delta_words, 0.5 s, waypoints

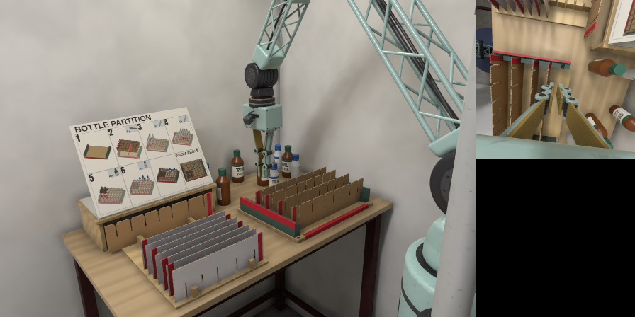R 76 462 1256, 1 100 1, -62 0 78, 8. Camera 620, -1 31 95, 100 4 0

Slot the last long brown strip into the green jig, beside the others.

R left 176 up 4 near 80 tipleft 1 open 1
